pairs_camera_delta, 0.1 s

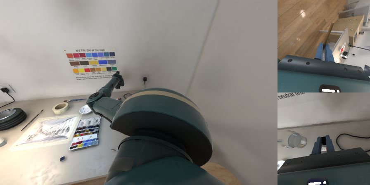R -204 -51 878, -22 26 94, 95 -17 27, 16. L -460 485 -124, -68 47 57, -51 -85 10, 8. Base. Head -74 33. Camera 566, 0 -84 -55

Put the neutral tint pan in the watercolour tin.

R: position x=-6 y=+30 z=-32 rotation rx=-1.0 ry=-7.5 rz=-5.6 grip=-16 | L: position x=+0 y=+0 z=+0 rotation rx=+0.0 ry=+0.0 rz=+0.0 grip=-8 | base forward=+0 left=+0 turn_left=+0.0
